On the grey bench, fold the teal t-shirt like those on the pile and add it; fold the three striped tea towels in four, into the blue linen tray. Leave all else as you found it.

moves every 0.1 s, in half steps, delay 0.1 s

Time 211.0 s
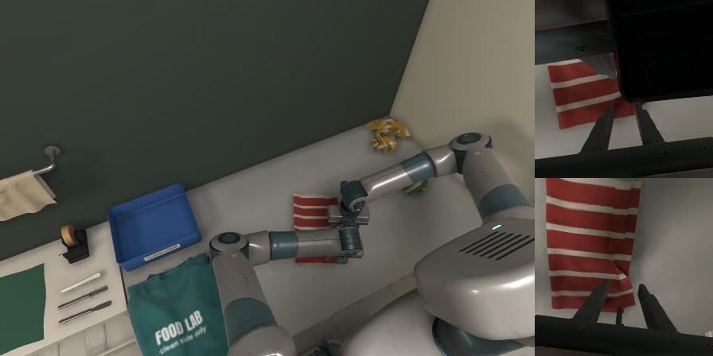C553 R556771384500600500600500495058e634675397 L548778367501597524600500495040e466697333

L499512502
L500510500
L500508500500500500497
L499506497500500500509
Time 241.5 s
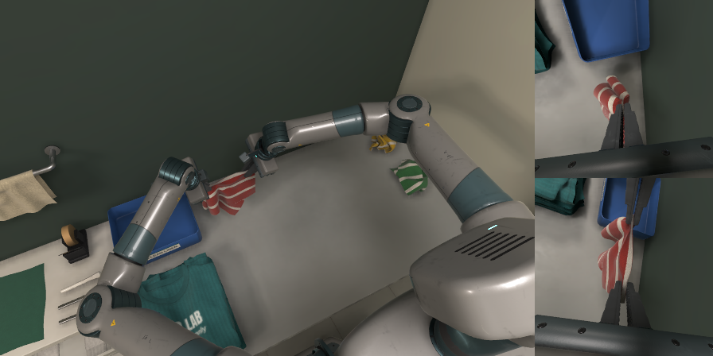C553 R471717418460588525461459583011e583645402 L440718403507588547461459583004e409676292

hold
hold
hold
hold
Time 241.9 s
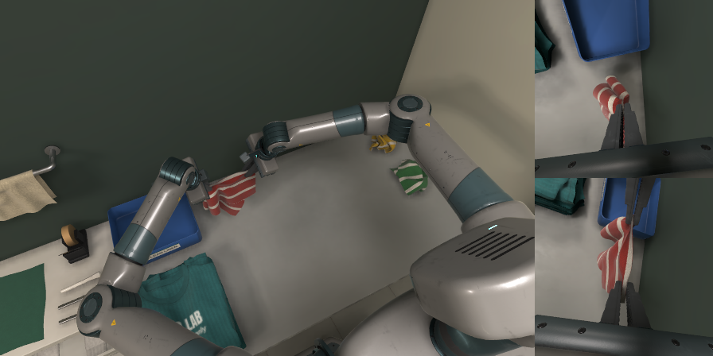C553 R471717418460588525461459583011e583645402 L440718403507588547461459583004e409676292

hold
hold
hold
hold
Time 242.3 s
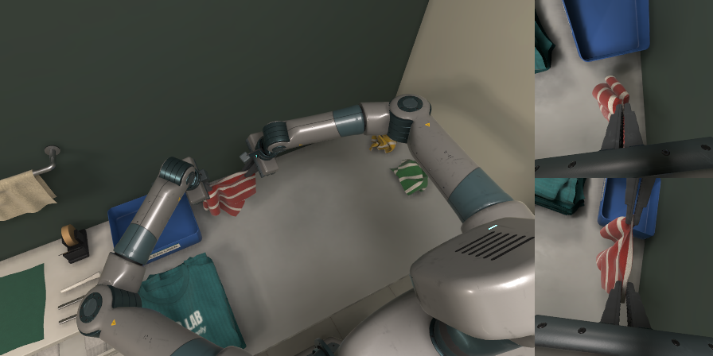C553 R472717418460588525461459583011e583645402 L440718403507588547461459583004e409676292

hold
hold
hold
hold
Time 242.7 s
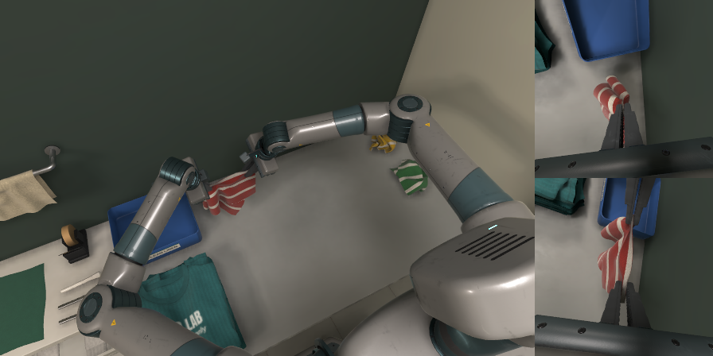C553 R472717418460588525461459583011e583645402 L440718403507588547461459583004e409676292

hold
hold
hold
hold
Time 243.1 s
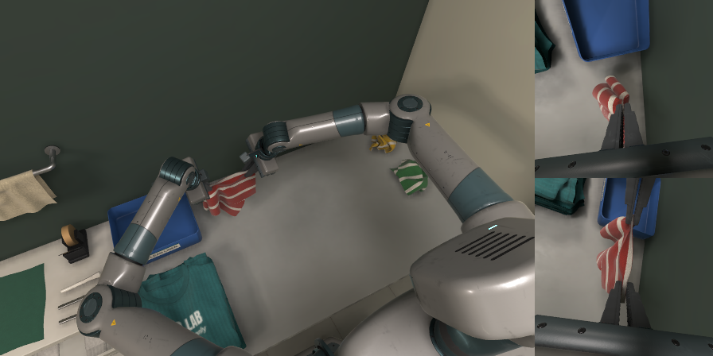C553 R472717418460588525461459583011e583645402 L440718403507588547461459583004e409676292

hold
hold
R504498495494500504500 L506492496496500505500
R507500490489500508500 L509484491489498508500
R512502484482498516500 L516474485482498516500
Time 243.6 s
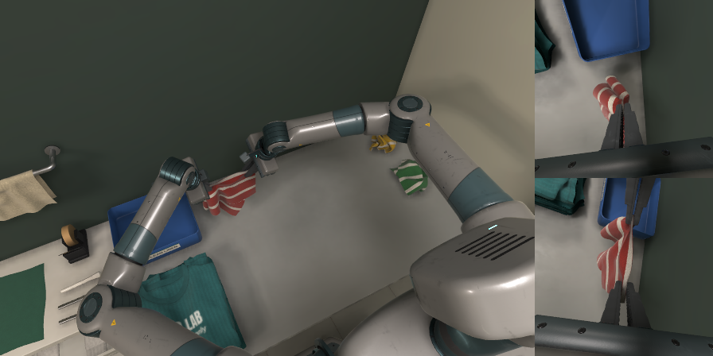C553 R471717418460588524461460583011e583645402 L440718403507588546461459583004e409676293

R517506477476496522500 L520466481475498521500
R520508472470496526500 L524462478470498526500
R519506469469496528500 L525462474469496528500
R518506466469496528500 L526464472469496528500
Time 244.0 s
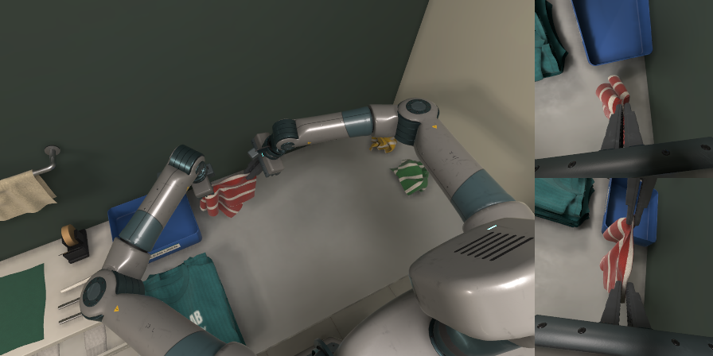C553 R473718416451586514464466587011e591650404 L442713401497593536464466587004e412670300

R516506466469496528500 L527464471469496528500
R515508463469496528500 L530466470470496526500e541448572
R514508460469494528500 L530466470469494528500e542436570
R514508460471494528500e551562491 L531468471471492528500e543426569
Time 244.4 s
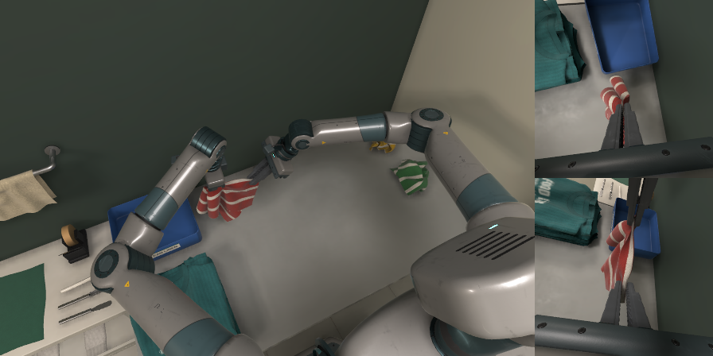C553 R476720410439579498466476591011e602659404 L446708397482596520467476591004e417662311

R512508459473492529500 L532468469473492529500e549422569
R513508458473492529500 L535470468473492529500e555424567
R514508456473492529500 L538470467473492529500e560430566
R515510454472492531500 L540472466473492529500e563432563
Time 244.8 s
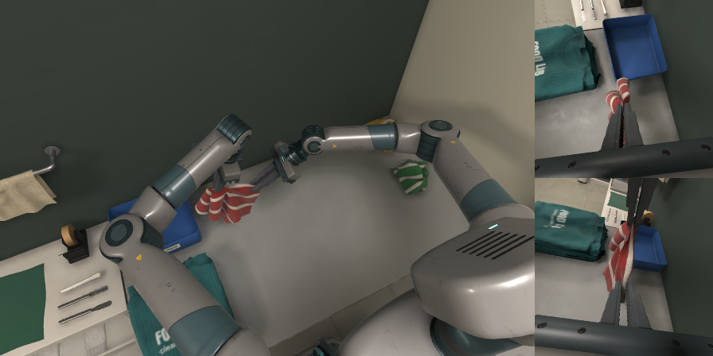C553 R478722404428567484466485593011e611668402 L451703392467594504466484593004e424650322

R515510454475492530500 L540472466474492528500e567434560
R514508460477492527500 L536476470477492525500e564436552
R513506468482494520500 L529480476482494520500e556444541
L517488482488496512500e538462527
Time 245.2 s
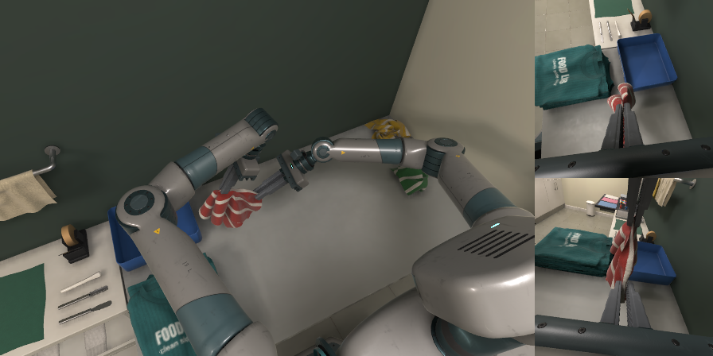C553 R480723397419551472464493593011e618681398 L458699387452587489464492593004e433639331

R501500487495498506500
hold
hold
hold
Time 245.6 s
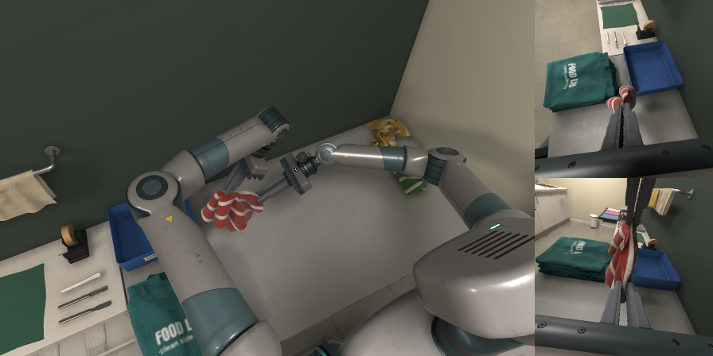C553 R481724395417545468462496592011e619687395 L460698385448584483463495593004e438634334

hold
hold
hold
R497498496 L497498496
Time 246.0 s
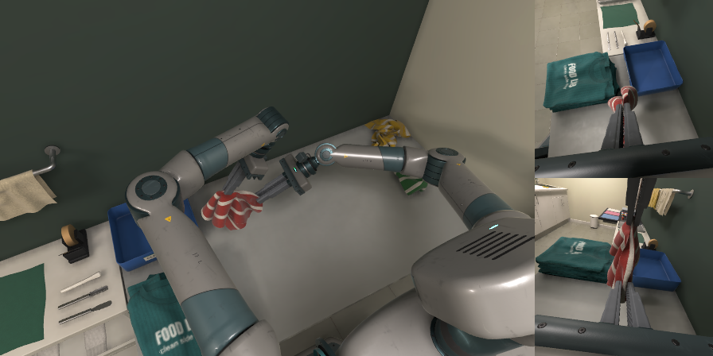C553 R481724395417545468462496592011e619687395 L460698385448584483463495593004e438634334

hold
hold
hold
hold
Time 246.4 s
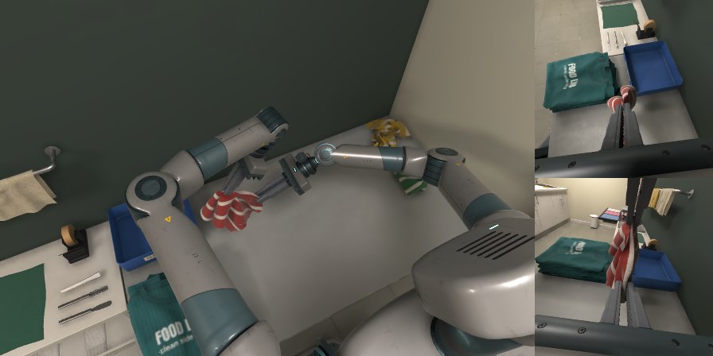C553 R480724395417545468462496592011e619687395 L460698385448584483463495593004e437634334

hold
hold
hold
hold
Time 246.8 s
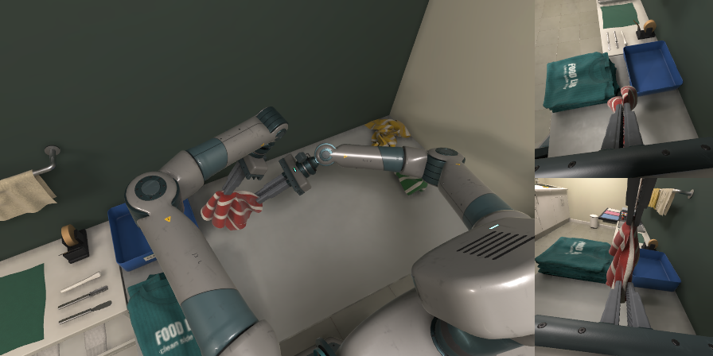C553 R480724395417545468462496592011e619687395 L460698385448584483463495593004e437634334

hold
hold
hold
hold
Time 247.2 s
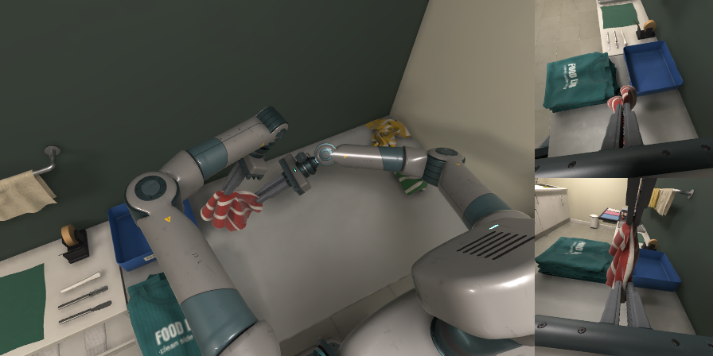C553 R480724395417545468462496592011e619687395 L459698385448584483463495593004e437634333

hold
hold
L502498496500500500526
hold
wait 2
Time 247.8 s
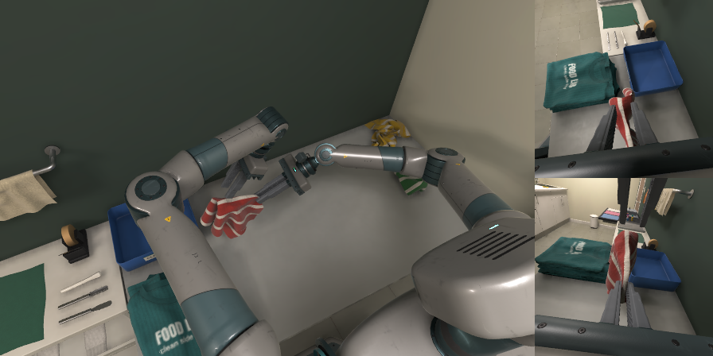C553 R480724395417545468462496592011e619687395 L460698385448584483463496593030e438634334

L499496497500500500521
L497490496
R502496496501500498500 L494480495501500498500e496474494
R504492497501502494500 L489472490503500493500e487456485
